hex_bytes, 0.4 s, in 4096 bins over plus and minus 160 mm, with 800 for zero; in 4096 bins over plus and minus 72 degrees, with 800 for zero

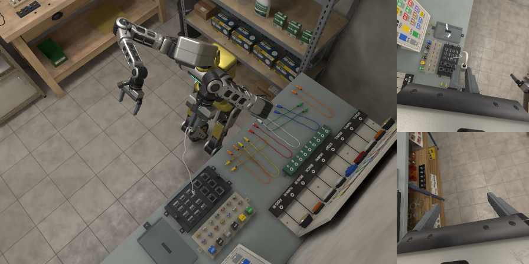R -434 1359 835, -44 79 -44, -71 0 71, 110. L -70 1054 550, -37 85 -38, -71 0 71, 12. Base. Camera 2469, -4 89 44, 100 5 0

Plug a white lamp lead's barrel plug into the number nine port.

80C7F68068008008000007FF7FB801800800800FFF8058008D9
